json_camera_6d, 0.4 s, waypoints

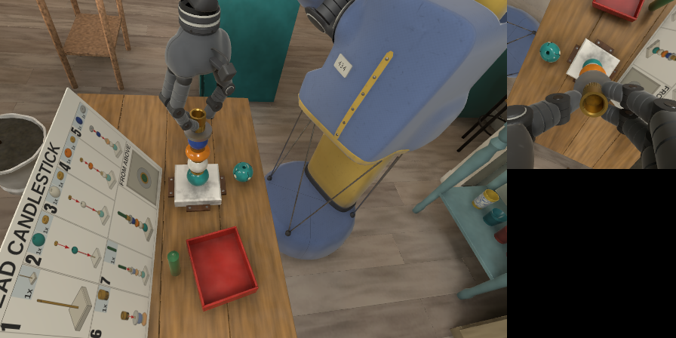R -107 -109 572, -15 60 79, -80 40 -46, 21, tips 0 -22 176, 15 21 177, -15 22 178. Camera 663, 16 -60 -79
{"arm": {"position": [-0.107, -0.109, 0.572], "rotation": [0.587, 0.694, -0.417, -0.796, 0.399, -0.456], "gripper": 0.021, "thumb": [0.000, -0.022, 0.176], "index": [0.015, 0.021, 0.177], "middle": [-0.015, 0.022, 0.178]}}

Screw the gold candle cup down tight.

{"arm": {"position": [-0.107, -0.107, 0.573], "rotation": [0.658, 0.653, -0.375, -0.739, 0.462, -0.491], "gripper": 0.023, "thumb": [0.000, -0.024, 0.176], "index": [0.015, 0.023, 0.177], "middle": [-0.015, 0.023, 0.178]}}
